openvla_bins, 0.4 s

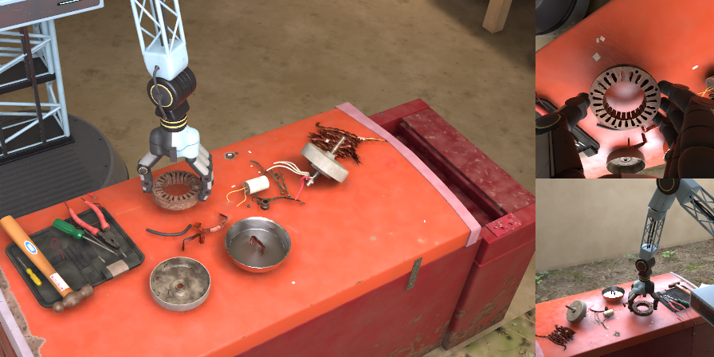R -216 16 1821, -4 77 64, 100 0 6, 114, tips 0 -70 176, 30 62 178, 0 68 178, -30 61 179. Camera 1324, 7 -73 -69

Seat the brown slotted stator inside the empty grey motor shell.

137 167 68 128 127 131 166 128 128 128 128 128 128 128 128 128 128 128 128
